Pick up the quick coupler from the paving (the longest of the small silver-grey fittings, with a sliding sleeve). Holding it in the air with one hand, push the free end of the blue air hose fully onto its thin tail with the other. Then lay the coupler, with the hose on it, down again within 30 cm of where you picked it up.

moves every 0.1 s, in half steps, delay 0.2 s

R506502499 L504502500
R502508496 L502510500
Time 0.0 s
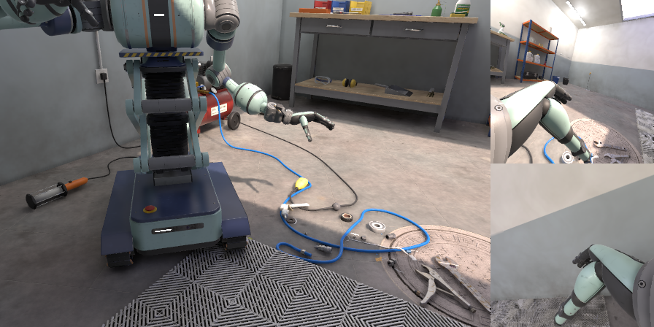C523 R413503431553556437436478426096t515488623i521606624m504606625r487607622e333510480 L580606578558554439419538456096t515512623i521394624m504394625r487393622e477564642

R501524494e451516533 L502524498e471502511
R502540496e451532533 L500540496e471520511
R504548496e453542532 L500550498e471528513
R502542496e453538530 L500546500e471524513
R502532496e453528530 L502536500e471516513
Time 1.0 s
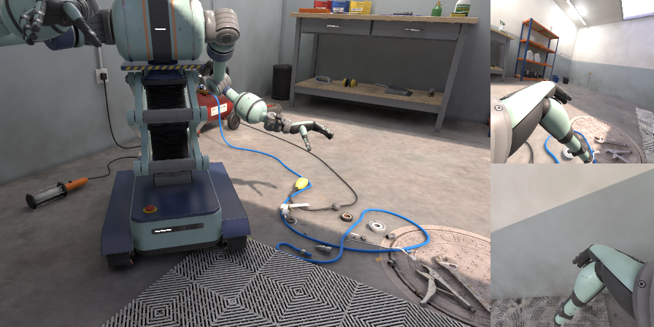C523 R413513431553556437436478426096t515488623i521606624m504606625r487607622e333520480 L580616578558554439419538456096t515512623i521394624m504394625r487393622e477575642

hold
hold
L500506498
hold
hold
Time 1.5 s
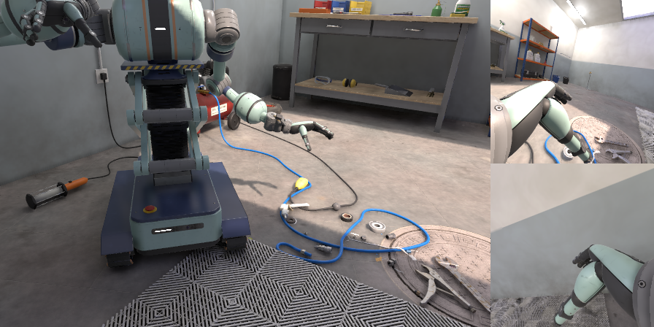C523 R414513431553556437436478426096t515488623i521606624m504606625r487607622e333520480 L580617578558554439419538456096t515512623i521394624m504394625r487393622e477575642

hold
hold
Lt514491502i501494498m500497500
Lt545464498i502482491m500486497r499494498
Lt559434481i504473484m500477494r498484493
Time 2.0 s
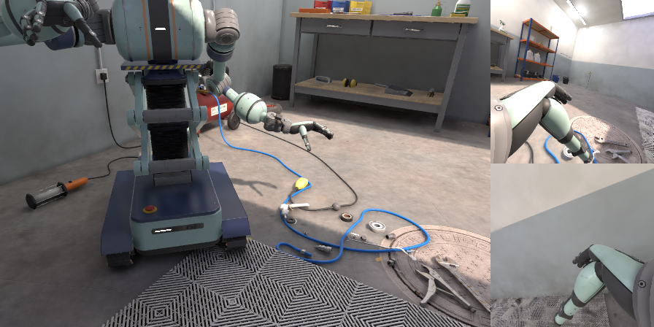C523 R414513431553556437436478426096t515488623i521606624m504606625r487607622e333520480 L580617578558554439419538456096t515512623i521394624m504394625r487393622e477575642

Lt542414461i505470477m500466485r496469483
Lt502418453i503480483m500471484r497475485
Lt480446468m501478484r497480484
Li501495495m501489490r498491490
L502506500t490492495i501497496r499494493
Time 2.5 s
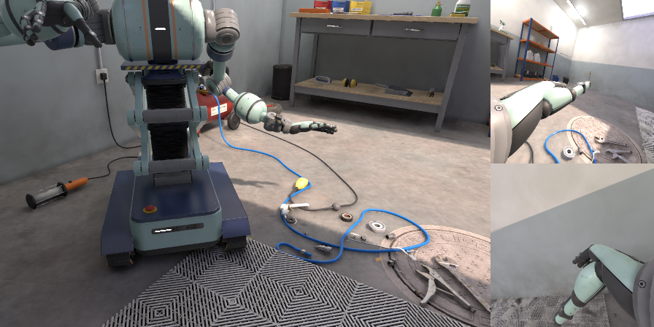C523 R414513431553556437436478426096t515488623i521606624m504606625r487607622e333520480 L580617578558554439419538456039t573412583i526362603m504354610r484363606e477575642

Lt495497499i501497496
L501508494500502500500i500497496r500499499
L498516478500506502500t498499500i500498498
L494528456498514504500
L490542433496524504500
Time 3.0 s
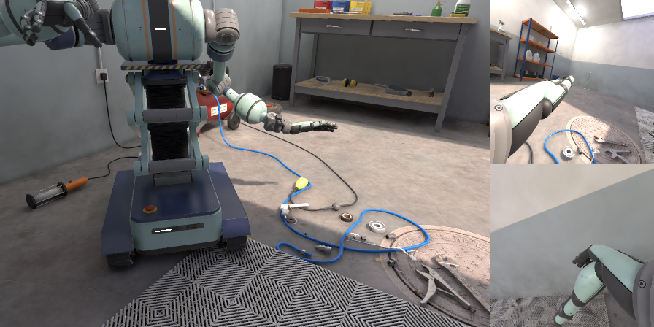C523 R413513431553556437436478426096t515488623i521606624m504606625r487607622e333520480 L580617578558554439419539457030t557397575i527357597m505347602r482355597e477575642

L484554411497532506500i500500499
L474566390499540510500i500499498e512516481
L465578377501546514500i500500499e520520476
L452592370506552518500i500501501e530524471
L440604371510556521500e537526467
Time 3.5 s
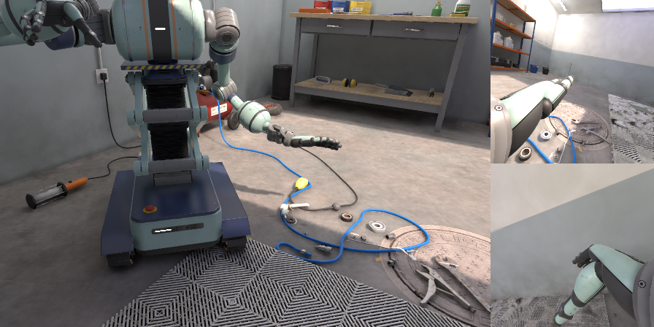C523 R414513431553556437436478426096t515488623i521606624m504606625r487607622e333520480 L574629555535556425407532480030t556396575i527356596m505347602r482355597e483581636

L433612378516558523500e538524456
L430618388524558524500
L433618408530554523500e533526443
L447630445544548522500e543516448
L461634465554546521500e534518437
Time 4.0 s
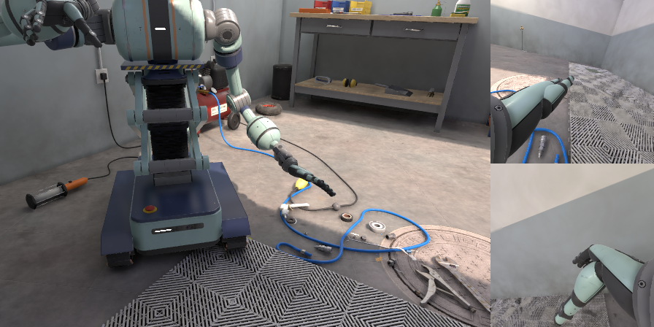C523 R414513431553556437436478426096t515488623i521606624m504606625r487607622e333520480 L558651523489566426405515527029t556396575i527357597m505347602r482355597e499590621

L482616482556536517500e528516437
L505598506557526511500e526508449
L526582524558518503500e528502459
L543566534556512497500e531494469
L556550539552506493500e530490479
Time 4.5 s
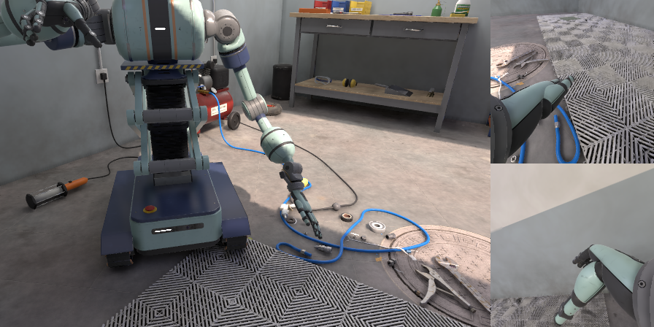C523 R413514431553556437436478426096t515488623i521606624m504606625r487607622e333520480 L550682519457587476421477557029t556396575i527357597m505347602r482355597e517593602

L562536541545502492500e529490489
L560526537537498491500e524488502
L549518528527498490500
L536512517517500492500
L521510510510500497500
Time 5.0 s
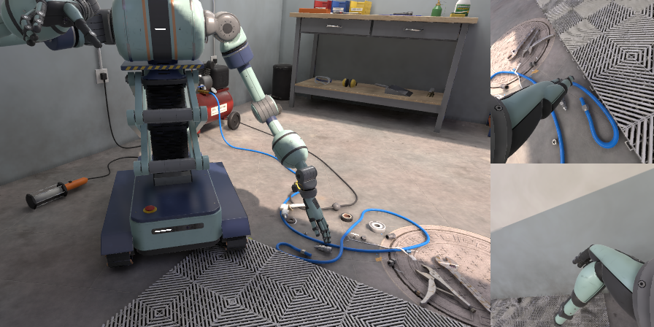C523 R414514431553556437436478426096t515488623i521606624m504606625r487607622e333520480 L562690530462592512421461547029t556396575i527357597m505347602r482355597e527591588

hold
hold
hold
L504512498
hold
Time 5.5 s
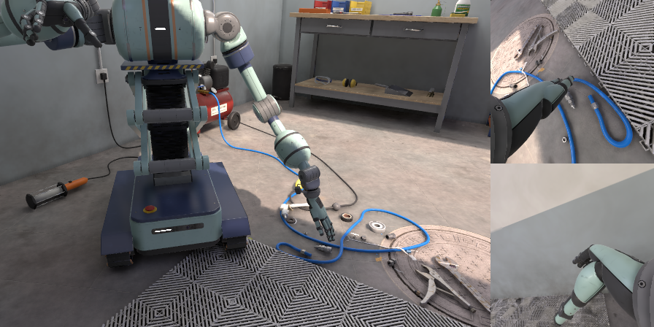C523 R414513431553556437436478426096t515488623i521606624m504606625r487607622e333520480 L567690534465592520419460543029t556396575i527357597m505347602r482355597e528591586

L504516498
L506516495
hold
hold
L510530495500500496500
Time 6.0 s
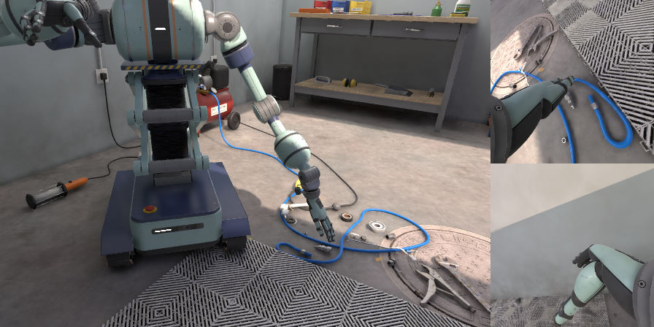C523 R414514431553556437436478426096t515488623i521606624m504606625r487607622e333520480 L567691533465592520419460543029t556396575i527357597m505347602r482355597e528591585

L516548495497500492500
L518562498497500490500
L521566508499500490500
L513564515499498492500
L504560522501498494500
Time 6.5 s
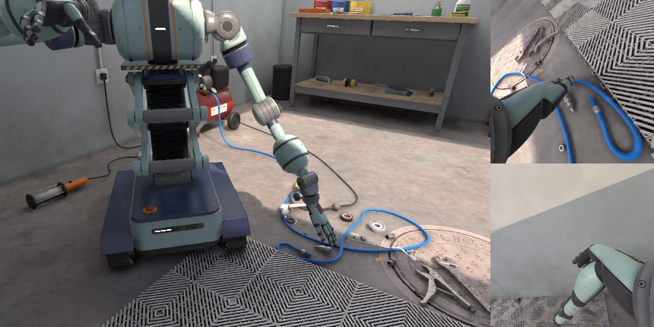C523 R414514431553556437436478426096t515488623i521606624m504606625r487607622e333520480 L569697532470594518417465544029t556396575i527357597m505347602r482355597e527591578

L499552528
L497548528
L497544528507498505500
L494542527
L491542529507498505500
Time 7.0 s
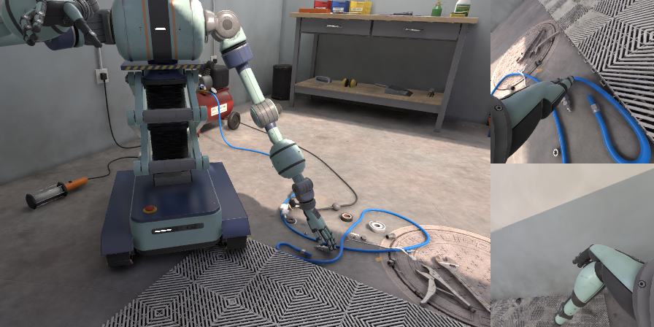C523 R414513431553556437436478426096t515488623i521606624m504606625r487607622e333520480 L568704532476596515415472545029t556396575i527357597m505347602r482355597e526591570

L489542529507498507500
L489538529509498509500m499502502
L486532525509498513500
L486524523512498517500m499503504
L486516519512498519500
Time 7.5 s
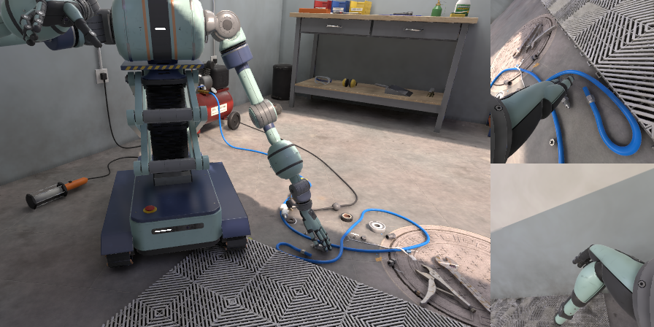C523 R413513431553556437436478426096t515488623i521606624m504606625r487607622e333520480 L564706536473595518416468544031t556396575i527357597m504344599r482355597e524592571

L485510513510500517500m501504505
L487508513507500515500m501504504
L489508513507500515500
L491508509507500513500
L493512507m500502502
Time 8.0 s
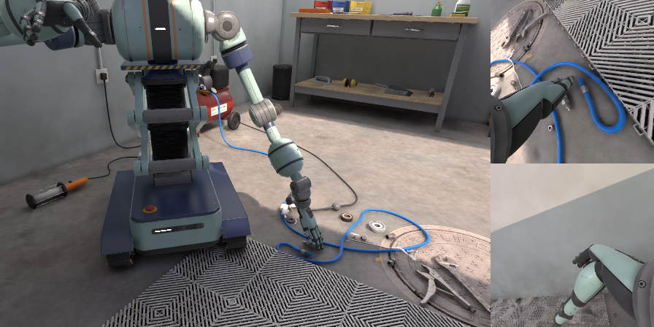C523 R413513431553556437436478426096t515488623i521606624m504606625r487607622e333520480 L558703539461589523421455541029t556396575i527357597m504347603r482355597e524593576

L496512502
L503500494500500502500
L511484491498500500500
L509464493m500498499
L502450498498502498500m500497497
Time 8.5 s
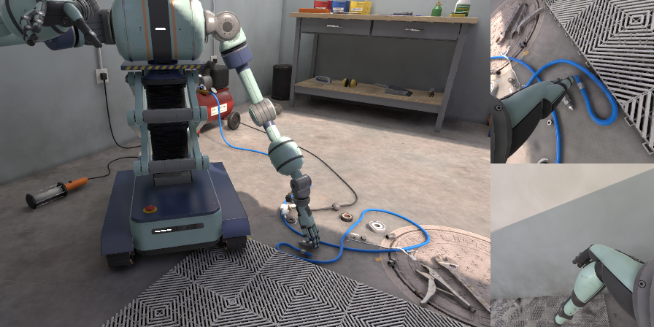C523 R414514431553556437436478426096t515488623i521606624m504606625r487607622e333520480 L556700539458587525423451540028t556396575i527357597m504350605r482355597e524593580

L492446505e506482610
L485450507
L490472505
hold
hold
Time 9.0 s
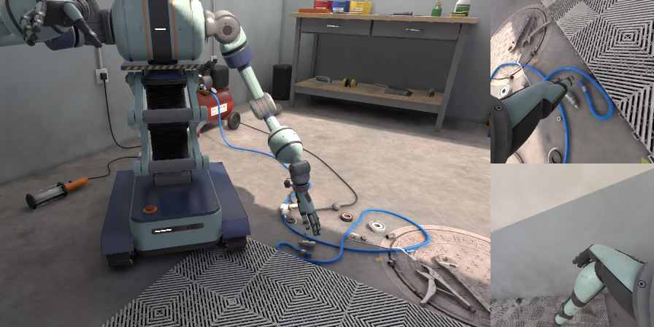C523 R414514431553556437436478426096t515488623i521606624m504606625r487607622e333520480 L554687540460588524422453541029t556396575i527357597m504347602r482355597e525591597

hold
L502508498
hold
L502510498500500500500t503502501i500501502
Lt519519511i499509509m501506506r500509508
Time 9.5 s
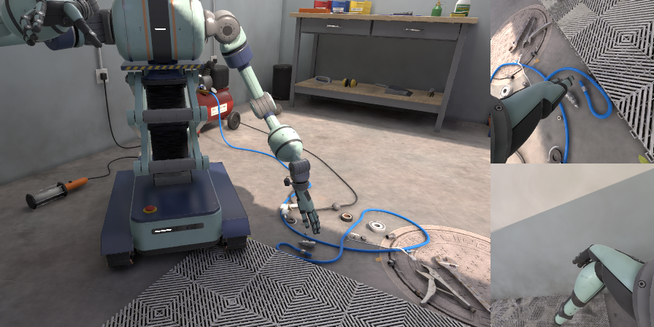C523 R414513431553556437436478426096t515488623i521606624m504606625r487607622e333520480 L554685541459588524422453541029t556396575i527357597m504347602r482355597e525590599

Lt521547530i498521519m501521517r502547523
Lt500575544i498530522m502531520r506590506
Lt457590540i498528517m501537515r507590466
Lt445572522m501527508r505556450
Lt454542505i499508504m500515503
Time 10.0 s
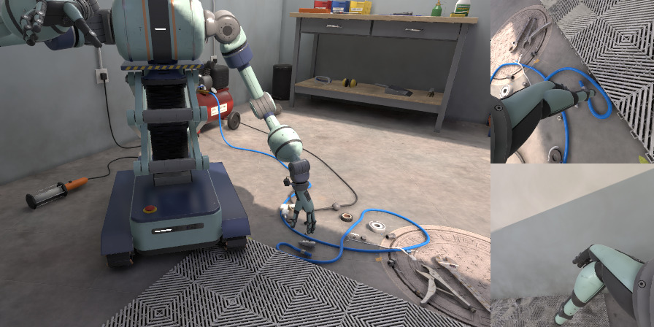C523 R414513431553556437436478426096t515488623i521606624m504606625r487607622e333520480 L554685540460588524422453541061t572453611i525381618m506372620r487426616e525590599

Lt478519497
Lt490508497r500500494
Lt496504499
L512516497498498496500
L527532492493494489500
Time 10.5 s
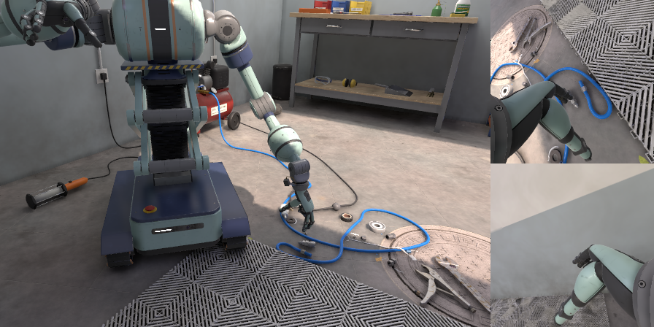C523 R414513431553556437436478426096t515488623i521606624m504606625r487607622e333520480 L554685540460588524422453541096t517511624i524394624m506393625r490460569e525590599

L539544486490490483500
L543548484488490481500
L541552488490490483500
L535556489491492485500
L525556490493494489500
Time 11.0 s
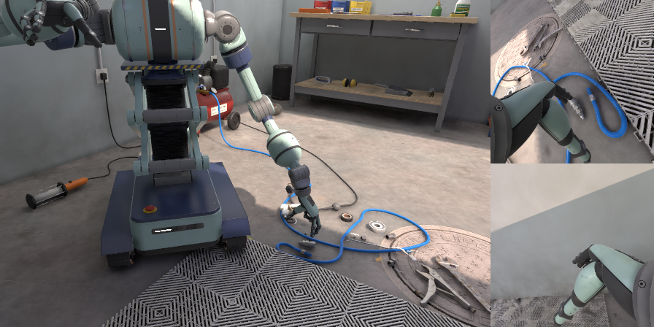C523 R413514431553556437436478426096t515488623i521606624m504606625r487607622e333520480 L562693538470594515414466539096t515512623i524394624m506393625r490460566e523592594

L514556497
L507558507502498500500
L503558514504498502500
L491548517t500499501i500501501m500502500
L474534518505500506500
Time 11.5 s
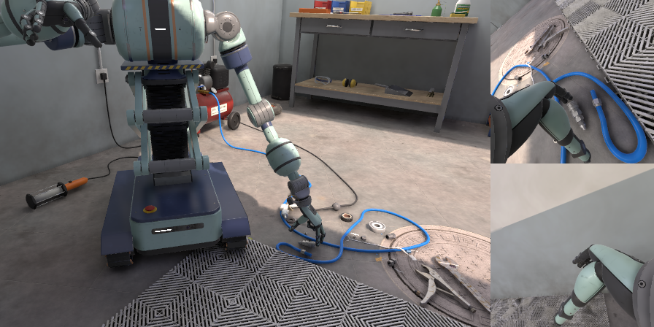C523 R414513431553556437436478426096t515488623i521606624m504606625r487607622e333520480 L566704536476597510411474536096t515512623i524394624m506393625r490460566e522594580

L466522521505502508500t500497501i500502501m500503500
L467516517503504506500t500498501i500502501
L471514513503508506500t500497501i501500500m500503500
L473512510503516506500t500493502i500503501r500500499
L473512514503526508500t500484503i500507502m500507501r500500497
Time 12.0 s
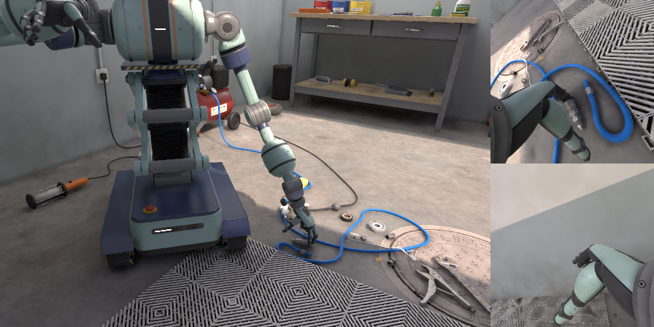C523 R414513431553556437436478426096t515488623i521606624m504606625r487607622e333520480 L559706540474596512412471538096t515510624i524396625m506396625r490460566e519595582

L475512516503532508500t500473503i499513503m500513501
L476512518503538506500t501468501i499516503m500515500r500500497
L476512520503538506500t501469499i499515502m500514500r500500497
L478512524505538506500t499521497i501493497m500493499r500500503
L480512524505538506500i501488496
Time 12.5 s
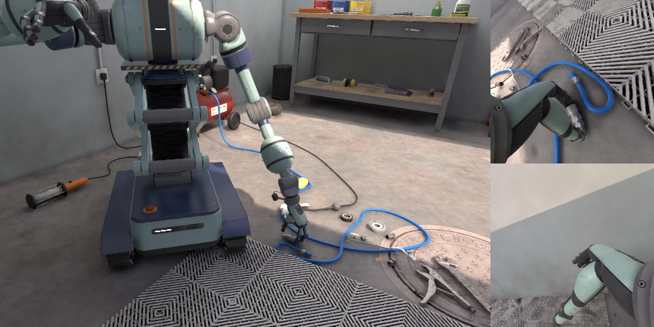C523 R414513431553556437436478426096t515488623i521606624m504606625r487607622e333520480 L552705544474594520424467556061t516484627i523408628m506408626r490460563e521594591

L480512526505538506500t499511497i501505496m500508499
L484512528505538506500t500496498i500512499m500512500
L484514528505536506500t500499500i500502501m500502500r500500499
L487514529507532505500t500512499i500490500m500489500r501500500
L490496523504522504500t500505500i500496500m500495500r501500500
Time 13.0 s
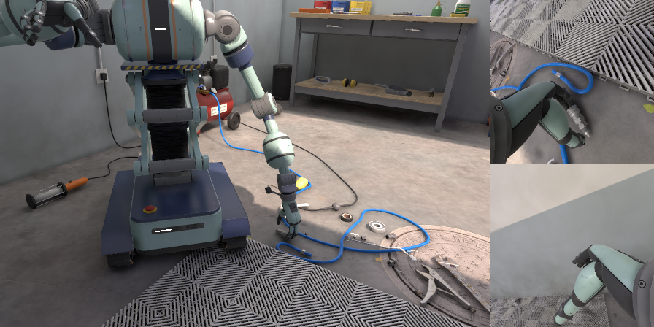C523 R414513431553556437436478426096t515488623i521606624m504606625r487607622e333520480 L547705552481592533451462579059t515490625i524415625m506416625r490460566e527590597

L499464508502506502500t500503499i500499499m500499499r500500501
L502456500498490500500t500498500i500499500m500504500
L504470500496476498500t500495500i500503500r499500500
L502490504494466497500t501482500i499511501m500509500r500500498
L502500504493464495500t500498500i500504500m500502500r500500499e453500556
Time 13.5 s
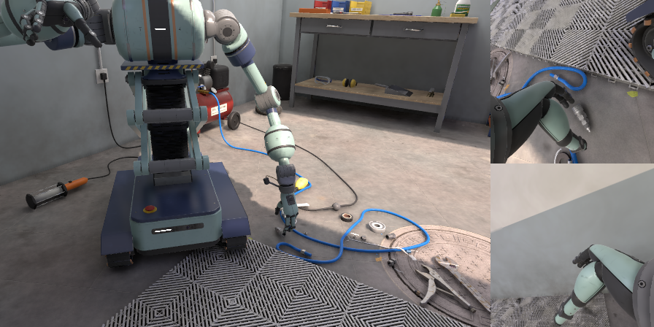C523 R413513431553556437436478426096t515488623i521606624m504606625r487607622e333520480 L545697556483592536457461582075t515497625i524406625m506409625r490460566e531585606

L501504506495464492500t500500499i500503500m500502500r500500501
L498506504495464492500r500500501
L499508506493464493500t500500499i500503500m500502500
L499510506493464493500t500491500i500504500m500505499r500500499
L499510506495464492500t500498501i500501500m500501500r500499500
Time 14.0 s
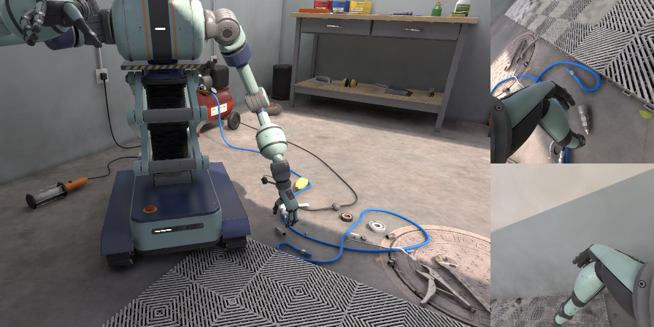C523 R414514431553556437436478426096t515488623i521606624m504606625r487607622e333520480 L545695557480595524430469564063t515492624i524413626m506414625r490460566e520588614

L496510504495464492500i500502500m500502500r500500501
L496510504493464493500t500492500i500504500m500504500r500500499e430508520
L497512506493466495500t500499500i500501500m500501500r500501500e438504520
L497512506495466494500t500499500i500503500m500503500e443502517
L496512504495464492500r500500501e449502515
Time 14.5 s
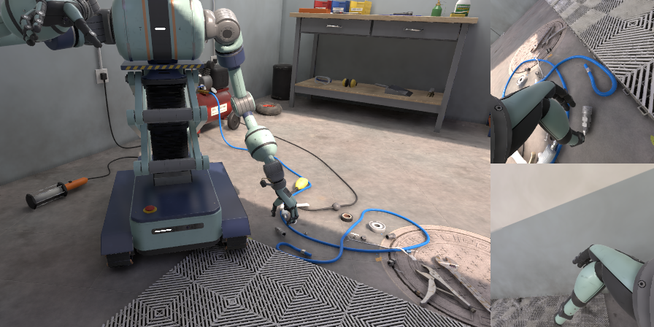C523 R413514431553556437436478426096t515488623i521606624m504606625r487607622e333520480 L545695558481597511410478538051t515485625i524418626m506419625r490460566e505592614

L496510502493464493500t500499500i500504500m500503500e453500514
L496510504493464493500t501491499i500504500m500504500r500499499e455500514
L496512504495464492500t500499500i500501500m500501500r500499500e459498512
L494512505495464492500t500496500i500503500m500502500e463498511
L496510504493464493500t500488498i500508499m500507499r500500498e465498511
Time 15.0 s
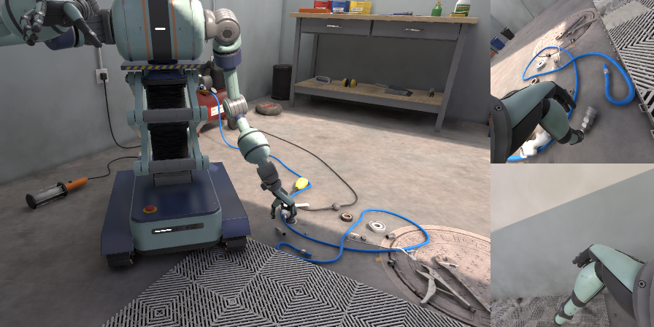C523 R413514431553556437436478426096t515488623i521606624m504606625r487607622e333520480 L544696559486599501401486508044t515481624i524422626m506422625r490460566e496594612

L496510502493464495500t500499500i500502500m500501500r500501500e467498511
L498510502495464494500t500501500i500502500m500502500e473498508
L498512504495466492500e479496510
L496512504495470492500t499500500m501500500e483496514
L496510502495476494500t500493499i500503500m500502500r500500499e489494517
